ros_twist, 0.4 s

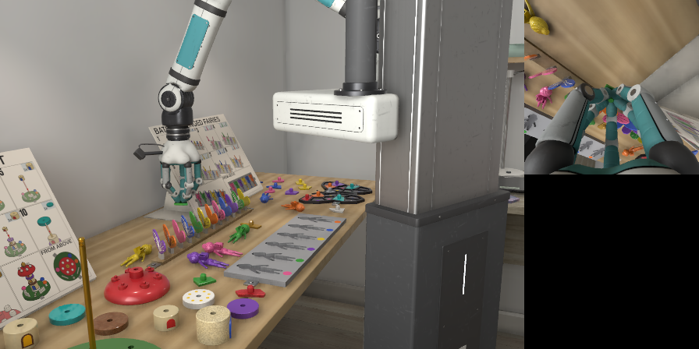R 458 298 97, 0 1 -100, 32 -95 -1, 8, tips 0 -12 146, 11 -3 145, 7 9 145, -7 10 145, -12 -4 145. Base. Camera -652 801 407, 81 -55 -21, -57 -82 -2

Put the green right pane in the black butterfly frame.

twist: {linear: {x: 0.052, y: -0.260, z: 0.022}, angular: {x: 0.01, y: 0.00, z: -0.06}}
gripper: {position: 0.000}
thumb: {thumb_x: 0.000, thumb_y: 0.008, thumb_z: -0.008}
index: {index_x: -0.011, index_y: 0.003, index_z: -0.009}
middle: {middle_x: -0.007, middle_y: -0.008, middle_z: -0.009}
ring: {ring_x: 0.007, ring_y: -0.008, ring_z: -0.009}
little: {little_x: 0.011, little_y: 0.004, little_z: -0.008}
cmd_vel: {linear: {x: 0.000, y: 0.000}, angular: {z: 0.000}}
